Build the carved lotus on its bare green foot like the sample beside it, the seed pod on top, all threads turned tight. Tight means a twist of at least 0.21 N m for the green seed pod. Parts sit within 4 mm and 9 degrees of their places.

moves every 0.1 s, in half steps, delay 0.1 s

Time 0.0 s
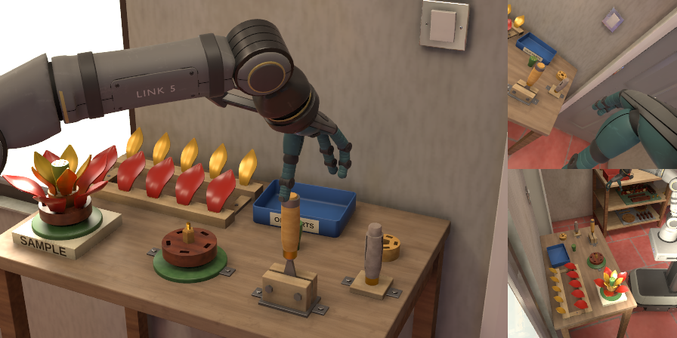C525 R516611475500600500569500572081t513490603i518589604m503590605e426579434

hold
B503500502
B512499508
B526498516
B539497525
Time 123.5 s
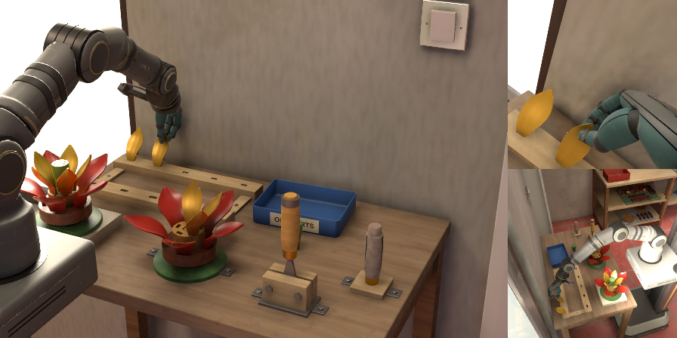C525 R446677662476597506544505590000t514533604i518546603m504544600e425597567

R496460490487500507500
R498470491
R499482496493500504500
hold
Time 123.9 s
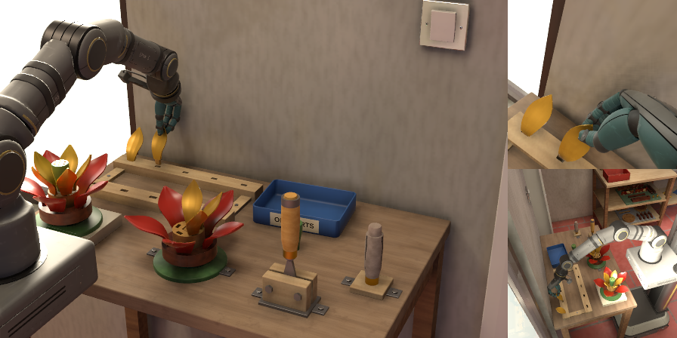C525 R446671661473596500544512589000t514533604i518546603m504544600e424596567

hold
hold
hold
R500478494
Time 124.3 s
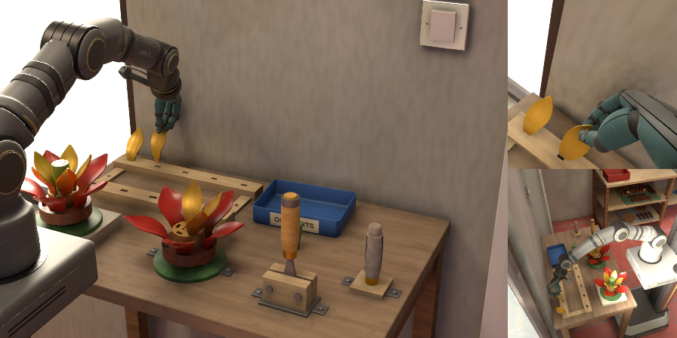C525 R445670661473596499544514589000t514533604i518546603m504544600e424596567

R502454487500498500500
R506422465500484500500
R508402438499464501500
R512398400496442501500
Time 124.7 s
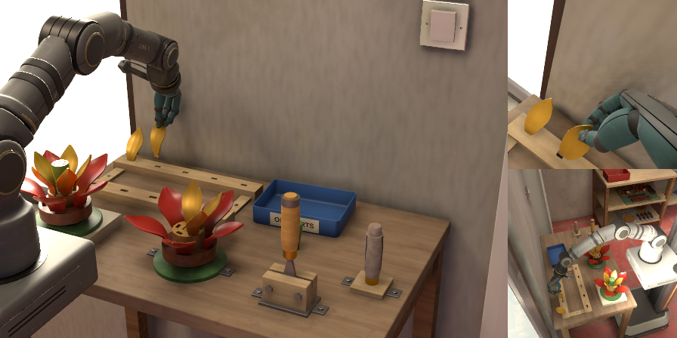C525 R446665659473596498542514590000t514533604i518546603m504544600e424593565

R514406370494424503500
R517422346494414503500
R516438334493408501500
R518454327493406501500
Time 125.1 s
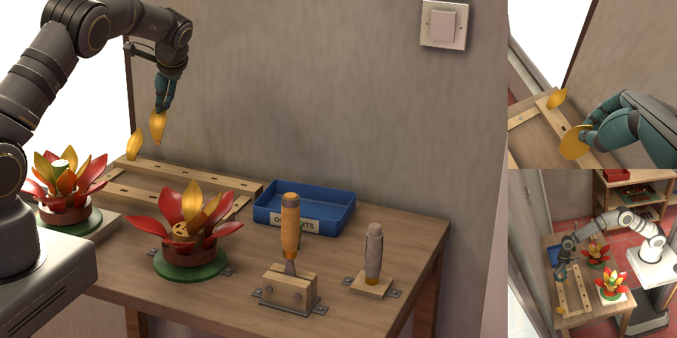C525 R448651642475596487510516598000t514533604i518546603m504544600e431581552

R516466322492406500500
R516478320492404500500
R517490317492404500500
R517502317492404500500
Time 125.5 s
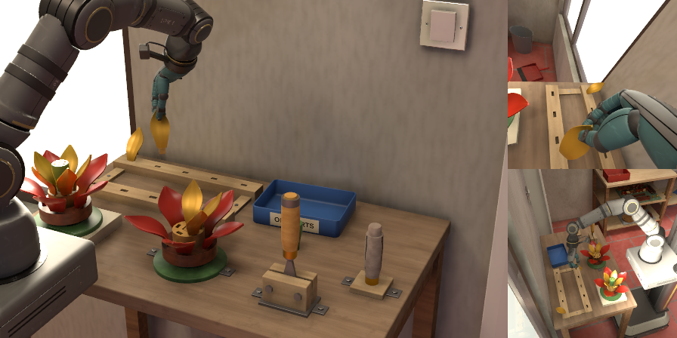C525 R451645615486595473463520591000t514533604i518546603m504544600e434574539

R516512320490404498500
R515526327492404497500
R513542342492410497500
R510556377494430497500
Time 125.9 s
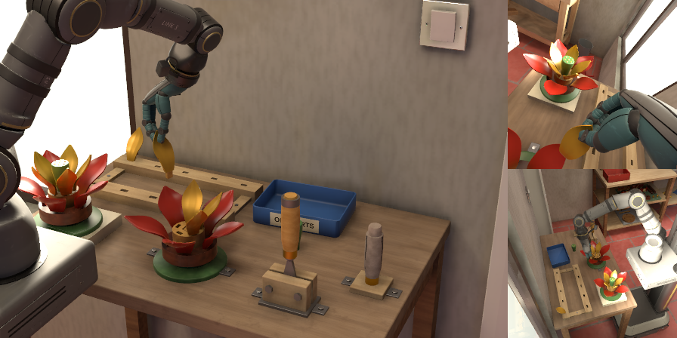C525 R454646587503594467425524561000t514533604i518546603m504544600e432569529

R507566415496454498500
R505566455497474500500
R502558479497488500500
R502540493
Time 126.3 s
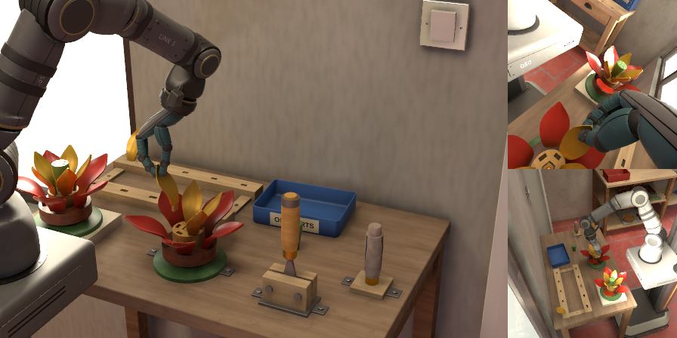C525 R455655571515593467410526535000t514533604i518546603m504544600e432567526

hold
hold
hold
hold
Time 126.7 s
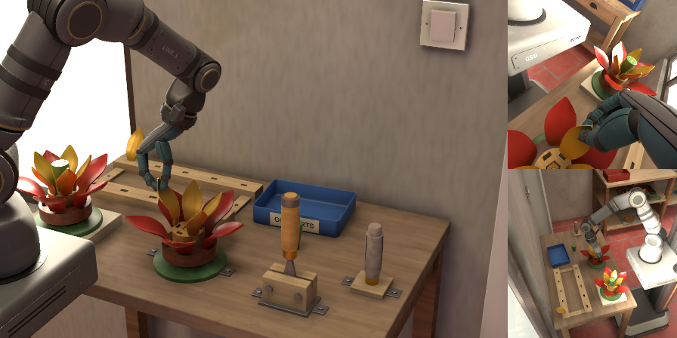C525 R455660570515593467409527533000t514533604i518546603m504544600e434569527

R500500500500498497500
R501502501497496494500
R501502501497494494500
R500502503497496494500
R501502501
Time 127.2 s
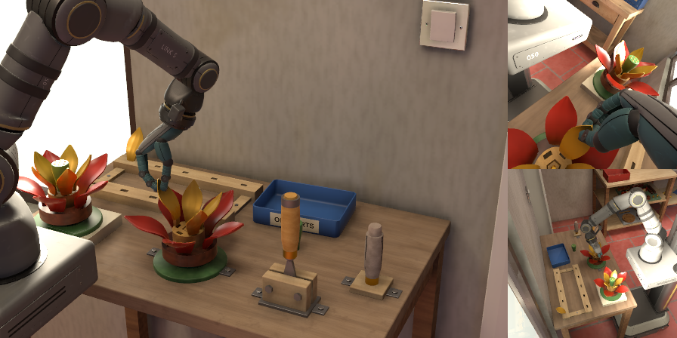C525 R455660570518593466409529531000t514533604i518546603m504544600e433569527

R500506500
R500510500
R500512500
R500510500
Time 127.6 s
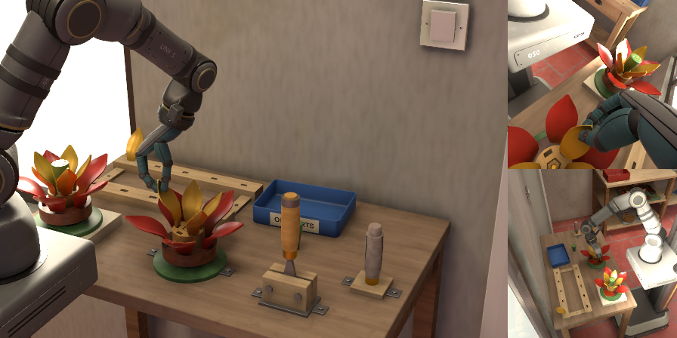C525 R456661570520592466410530530000t514533604i518546603m504544600e433569527

hold
hold
hold
hold
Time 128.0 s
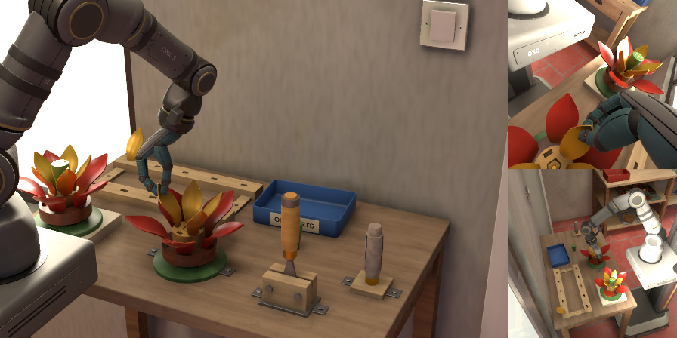C525 R455663570519592466410530530000t514533604i518546603m504544600e434569528

R501502501
R501506501
R501512501
R501514501499500501500
R500512500
hold
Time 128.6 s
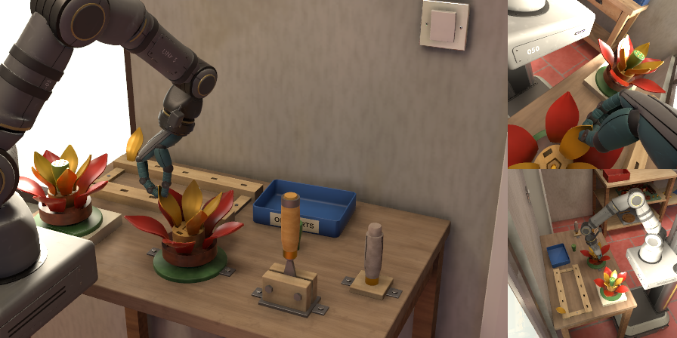C525 R456664570519592466410530530000t514533604i518546603m504544600e435570528

R500504500
hold
hold
hold
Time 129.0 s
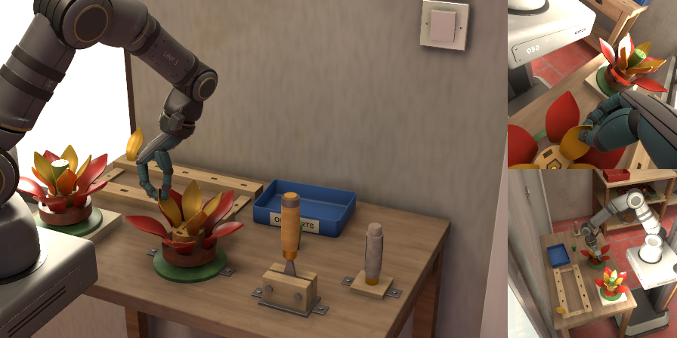C525 R455665570519592466409530530000t514533604i518546603m504544600e435570529

Rt500505498i500497499m500498499
R501498501t500502500i500499500m500499500
Rt500499500i500501500m500501500
Rt500499500i500501500m500502500
R500498500t500498500i500502500m500503500
R499494501t500498500i500503500m500503500
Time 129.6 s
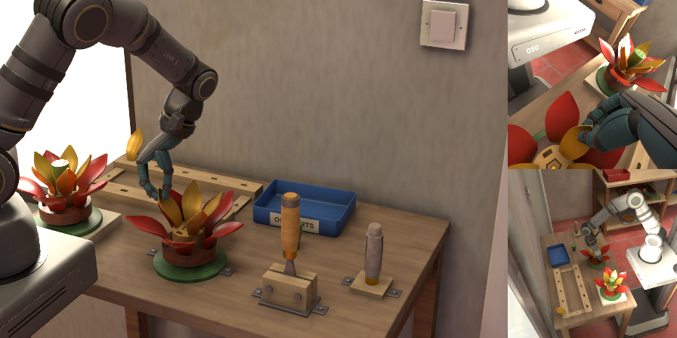C525 R456665571519592466409530530002t514531604i518547603m504545600e435570529

R493482504t500498500m500501500
R487468507t500495500i500504501m500503502
R483452508t499495500i500503502m500505504
R484442509i500503502m499506504
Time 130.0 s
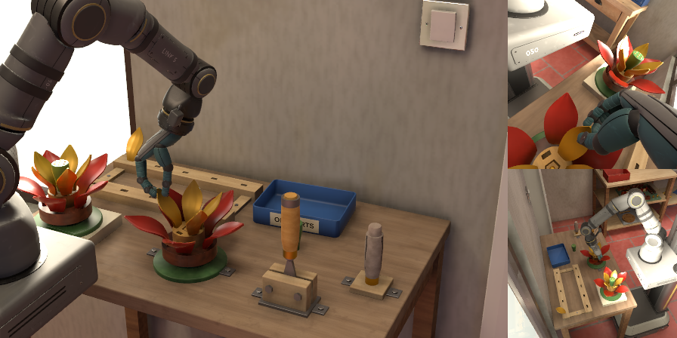C525 R455663571519592466409530530007t514529604i518550603m504547600e434570528

R486438521501506501500i500502501m499505503
R488442538503516506500t500498500i500502500
R484454574505536512500m500502501
R478468609511556517500i500501500
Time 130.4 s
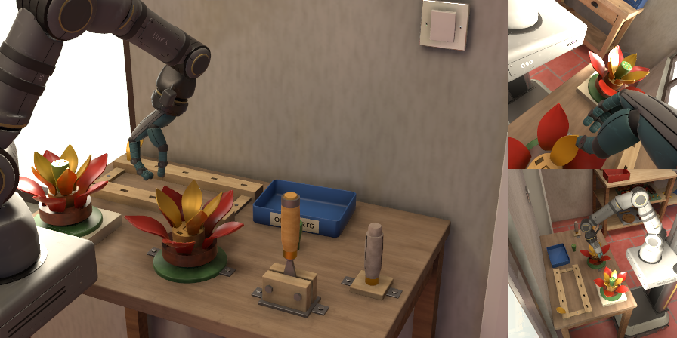C525 R452654574518592466410529532016t513525604i518553605m504553605e430567527

R472482642513574520500
R469490661517584522500
R467498671522588521500
R465502675525588518500
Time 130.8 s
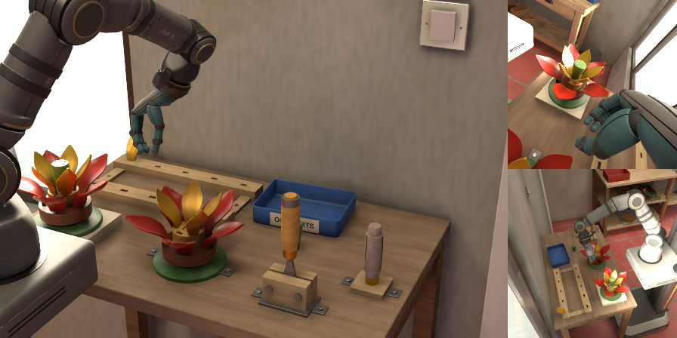C525 R448650592498595469423519562018t513524604i518554605m504554605e434570532

R464506677528588515500
R463510675528586513500
R463514675529586508500
R463518672529588506500
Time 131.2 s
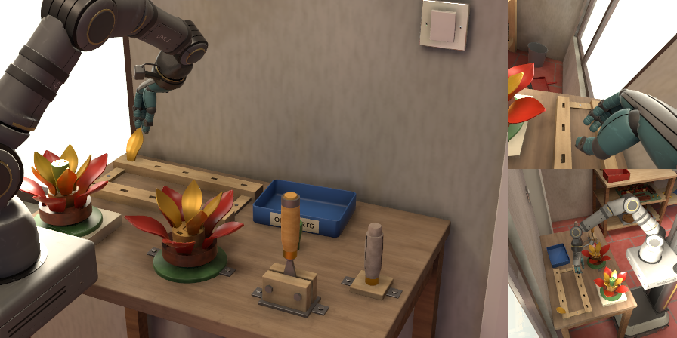C525 R442651620479597486458504591018t513524604i518554605m504554605e435574538

R461524671531588501500
R460532670531590499500
R460546664530588494500
R464558653529584493500
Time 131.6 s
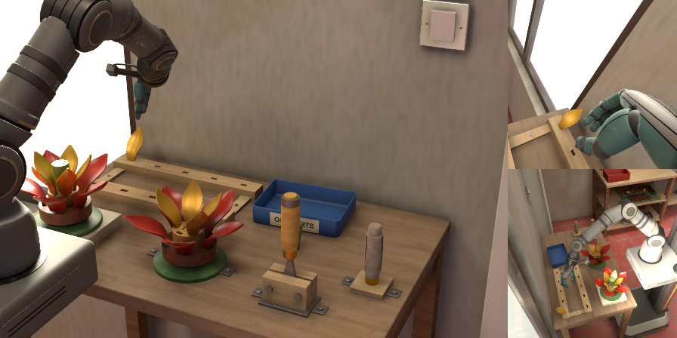C525 R436654647476596511503489599018t513524604i518554605m504554605e431578548

R471568622524566491500
R478572588517544492500
R489570553510524493500
R499566528
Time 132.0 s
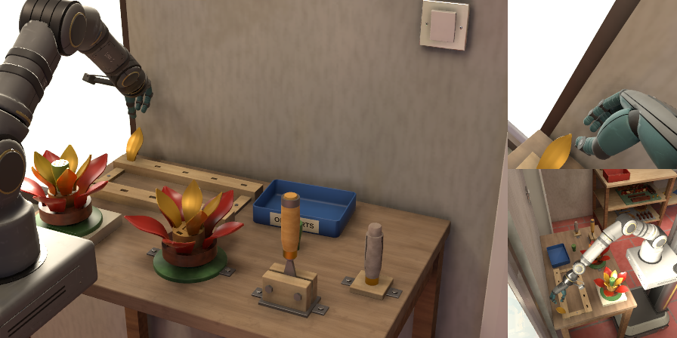C525 R431664668487594530538477589018t513524604i518554605m504554605e417586564

R502562511497506500500
R503556503490502504500
R500544497481500509500
R500530494475500512500
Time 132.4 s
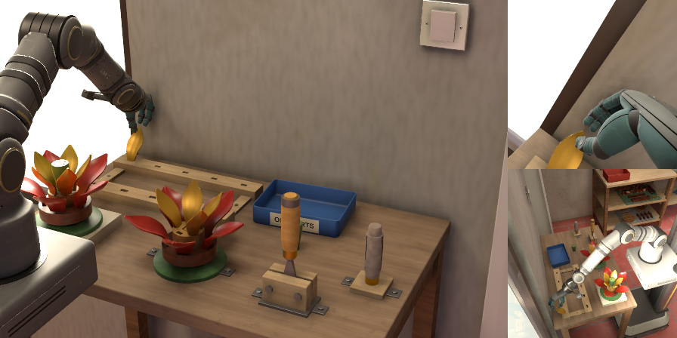C525 R431674672489595531543477587018t513524604i518554605m504554605e415593569

R497514494472500514500
R497502494471500513500
R497498494471500513500
R499494496473500512500
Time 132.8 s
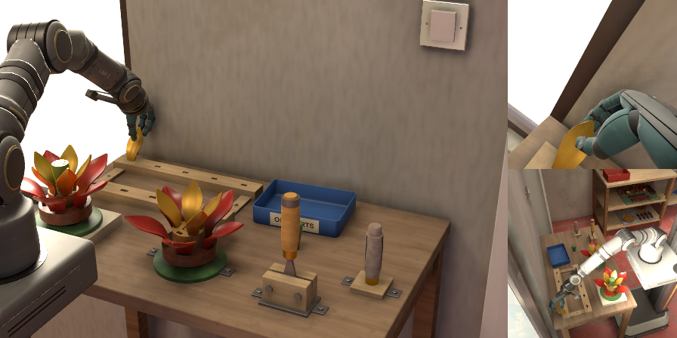C525 R430678671482597518544492590018t513524604i518554605m504554605e409598572

hold
hold
hold
hold
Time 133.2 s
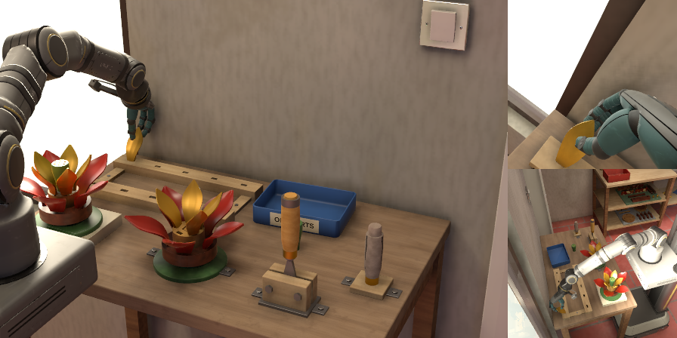C525 R430677670477597506544504590018t513524604i518554605m504554605e406601574

hold
Rt500503500i500498500m500497500
Rt500506499i500495498m500495498
Rt500506499m500495498
Rt500506499i500495498m500495498
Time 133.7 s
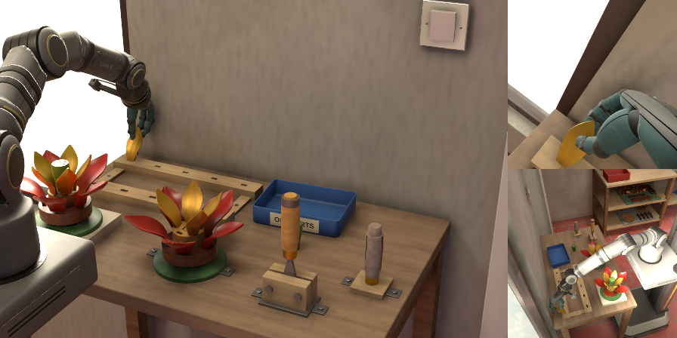C525 R430677670477597506544505590014t513526604i518553605m504552605e406601574

Rt501506499i500495498m500495497
Rt501505499i500495498m500495497
Rt501506499i500495498m500495497
Ri500495498m500495497
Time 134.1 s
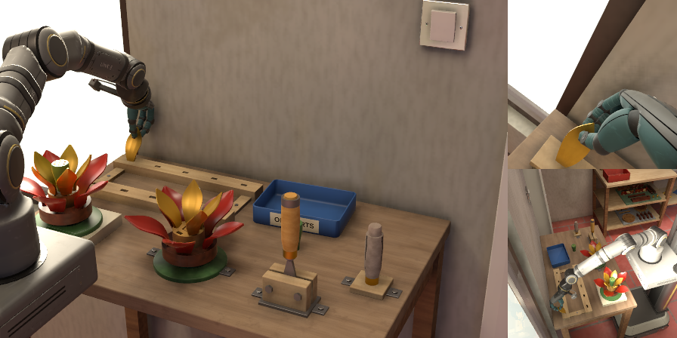C525 R430677670477597506544505590002t513532603i518547602m504546602e406601574

Rt500506499
Rm500495497
Ri499496498m500496498
hold
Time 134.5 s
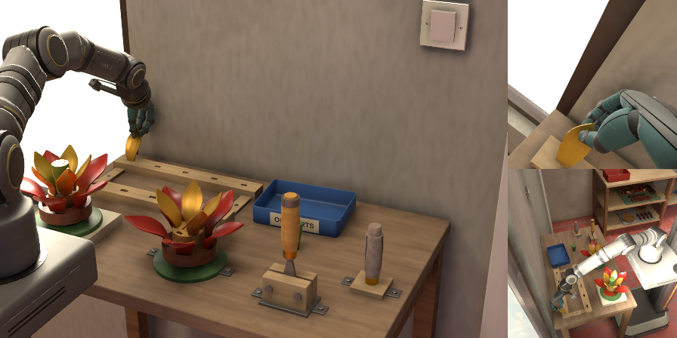C525 R430677670477597506544505590000t514532604i519546602m503544600e406601574

hold
R500482497493500504500
R497462494487500507500
R495444488485500508500
R492434483488500505500
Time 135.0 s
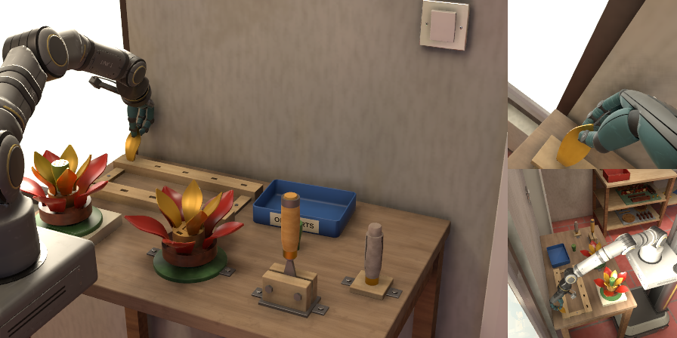C525 R429675670476597503544508590000t513532604i518546602m503543600e406601574

R492434480493502504500
R492440480
R495458486
R498476491
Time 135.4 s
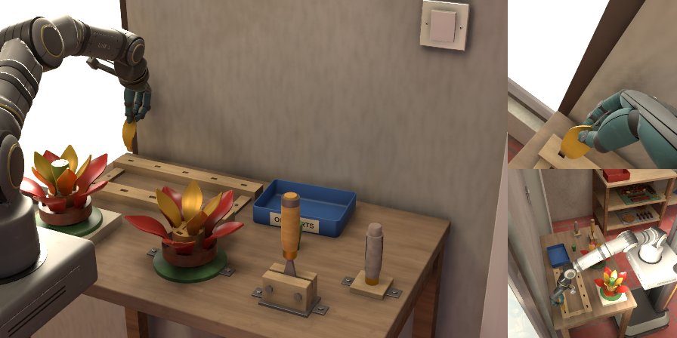C525 R428666667474596499544513589000t514532604i518545601m503542600e405596572

hold
hold
R501498499
hold
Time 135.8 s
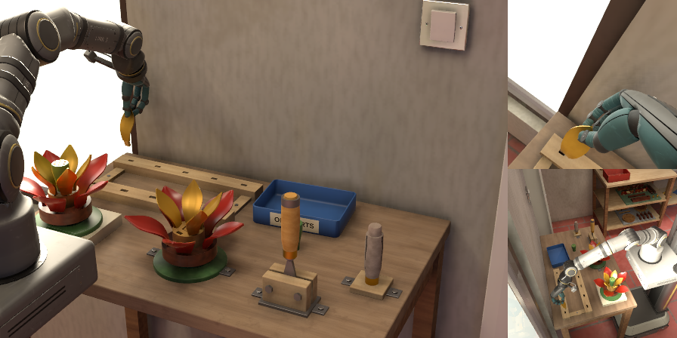C525 R428663666473596498544514589000t514532604i518545601m503542600e405594571

R501494499
R503478494500498500500
R505458490500494500500
R508440476499476501500
R511430465497454503500
